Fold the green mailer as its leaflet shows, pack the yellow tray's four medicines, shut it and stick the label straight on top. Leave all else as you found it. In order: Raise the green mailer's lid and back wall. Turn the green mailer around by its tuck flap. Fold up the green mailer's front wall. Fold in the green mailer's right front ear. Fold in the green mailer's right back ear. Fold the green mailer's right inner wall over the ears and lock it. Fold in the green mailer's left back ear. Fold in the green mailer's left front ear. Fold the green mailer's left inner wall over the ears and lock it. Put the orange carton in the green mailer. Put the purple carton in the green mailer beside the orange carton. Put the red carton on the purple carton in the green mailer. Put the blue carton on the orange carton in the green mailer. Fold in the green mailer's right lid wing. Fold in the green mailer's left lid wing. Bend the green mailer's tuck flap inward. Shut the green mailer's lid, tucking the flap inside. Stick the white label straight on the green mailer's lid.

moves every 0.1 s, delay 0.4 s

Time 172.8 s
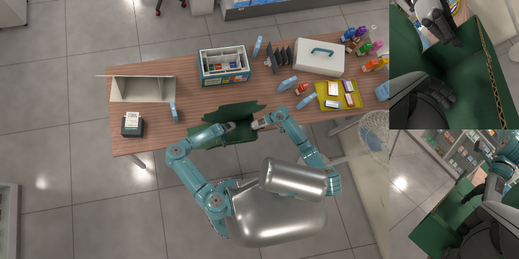C573 R593861360499600501401499485000t516537624i516556623m506545561e658831314 L554870360500600501421501439070t515499624i521413625m504414624e479795309

hold
R501520501
hold
R501521501
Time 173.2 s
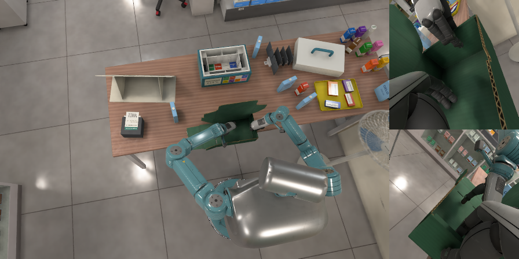C573 R592861360499600501401499485000t516537624i516555623m506546561e658831314 L554870360500600501421501439070t515499624i521413625m504414624e479795309

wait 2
R502518501t501509497i501495498m500500501
R502514501t500501500i500500501
R502509501t500499500i500501500m500500501
R502503501t500499500i500501500
R503500501t500498500i500502500
R502496501t500497500i500503500
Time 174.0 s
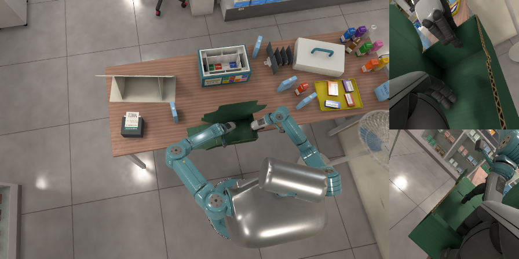C573 R592861360499600502401499485000t516536624i517555623m506546560e658831314 L554870360500600501421501439070t515499624i521413625m504414624e479795309

R501492502t500490500i499512501m500498504
R500488502t500485500i499520500m500498508
R500484502t499484500i499521501m500498509
R499480502i500510500m500500506
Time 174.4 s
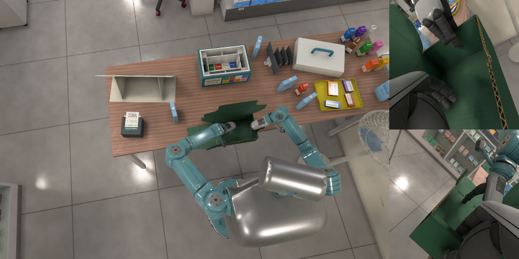C573 R593861360500600500401500485004t516534624i516559624m506546561e658831314 L554870360501600500421501439070t516499624i521413625m504414624e479795309

R499478502t500494500m500500505
R499479501i500499500m500500504
R500482502
R500487502
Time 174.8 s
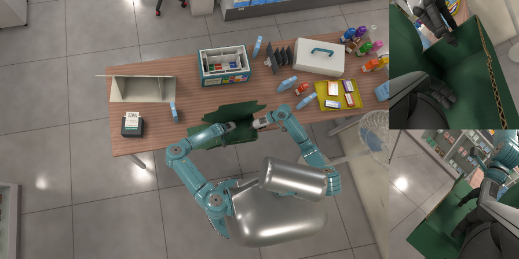C573 R593855360500600500401500485028t515518624i515580625m506544569e659830316 L554870360501600500421501439070t516499624i521413625m504415624e479795309

R500493502
hold
hold
hold
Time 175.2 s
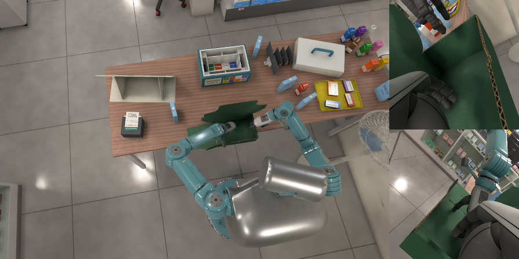C573 R593846360500600501401500485032t515515624i515580625m506544574e659828319 L554870360501600500421501439070t516499624i521413625m504415624e479795309

hold
hold
R498502502
Re496502499
R499501502
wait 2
L496514497
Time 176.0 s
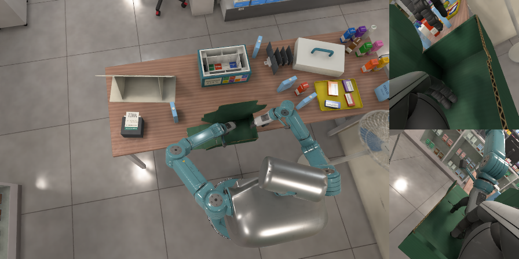C573 R593844360500600500401500485032t515514624i515580625m506544574e658827320 L554870360501600500421501439070t515499624i521413625m504415624e479795309

L496506497
L497490498e495491500
L498470499e492481501
L500452500t499500500i500499500e490473501
L500449500e490472500
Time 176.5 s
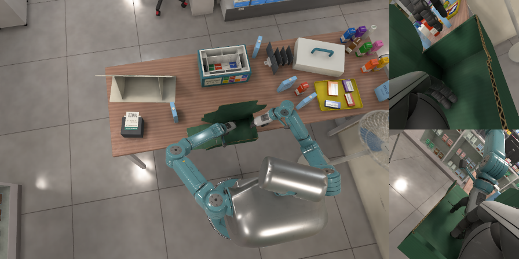C573 R593844360500600500401500485032t515514624i515580625m506544574e658827320 L554870360500600500421501439070t515498624i521413625m504414624e479795309

L500456500e492475500
L500468500
L500482500
hold
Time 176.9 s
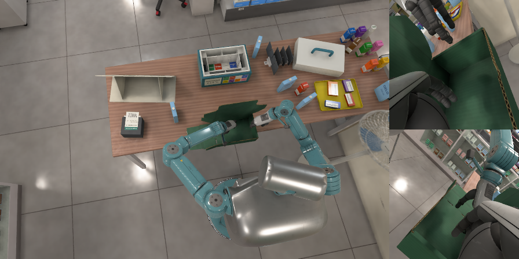C573 R593844361500600500401500485032t515514624i515580625m506544574e658827320 L553859360500600500421500439069t515495625i521412625m504411625e476788309

hold
hold
hold
hold
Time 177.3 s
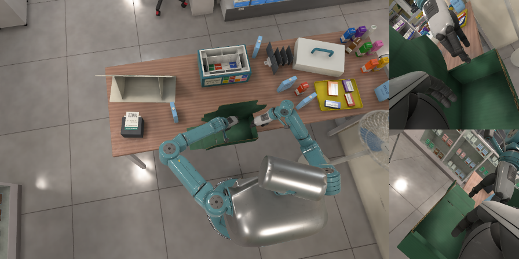C573 R593844361500600500401500485032t515514624i515580625m506544574e658827320 L553844360500600500421500439070t515496625i521411625m504411625e473780309

L501502500
hold
hold
hold
R498500500500501500500t500494500i500505500 L492494492499500498500t500496500i500506500m500505500
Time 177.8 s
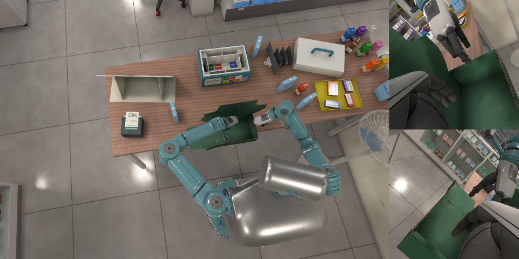C573 R593844361500600500401500485032t515514624i515580625m506544574e658827320 L553844360500600500421500439070t515496625i521411625m504411625e473780309

R497500500500503500500t500490500i500510500 L483487484498499495500t500491500
R495500500500505500500 L474479478496499491500t500491500i500506500m500505500
R493501500500506500500 L468474476494498489500t500497500i500506501m500505500
R493501501500506500500 L463469480493497489500t500498500m500505500
R493500501500506500500 L461467486493497489500i500502500m500501500
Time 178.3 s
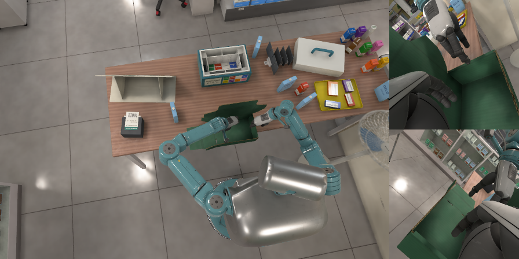C573 R593845361500600500401500486034t515513624i515581625m506544574e657827320 L552843358501600499421500439068t515495625i521412625m504412625e472780308

R493500500500506500500 L460466495493495490500t501491499i500505499m500502499
R493501500500506500500 L459466503492494490500t500501500i500500499m500501500
R493501501500506500500 L459468512491492491500t500495499i500504499m500504499
R493500501500507500500 L460471520491491491500t500503500i500498500m500501500
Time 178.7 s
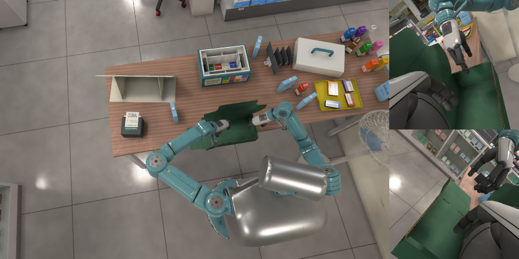C573 R590845361500600500400500493047t515505624i515589625m506544574e656828319 L540833349515599492424507436053t515488625i521420626m504419625e459776292

R493500500500507500500 L463476528492489492500t500501500e501495503
R493501500500506500500 L466482533492487492500e504495511
R493501500500506500500 L471493538493485493500e507498517
R494500500500506500500 L476503540494484494500
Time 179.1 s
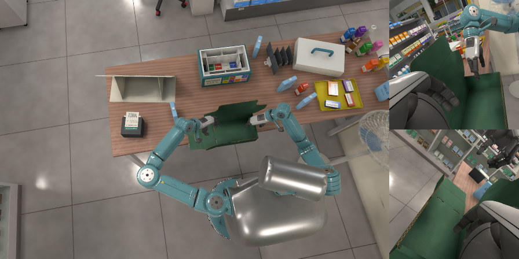C573 R587845361500600500400500503047t515505624i515589625m506544574e654829318 L523818350530594484431510428048t515484624i521423625m504421625e453773281

R494500501500506500500 L484515540495483496500
R493500501500506500500 L491526538495483497500
R493500500500506500500 L498536535496483497500
R493500500500506500500 L503542531497484497500
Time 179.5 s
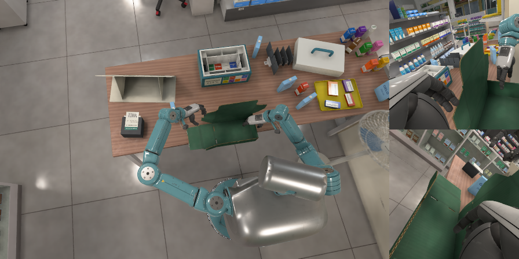C573 R584845361500600500401500512047t515505624i515589625m506544574e652830317 L509810363545587480447508416049t515485624i521421625m504421625e455772285

R493500500500506500500 L507546526498485498500e513517515
R493500501500506500500 L511549522499485499500e513517513
R493501501501506500500 L513550518500486500500e513519511
R493501500500507500500 L515551514500487500500e514521511
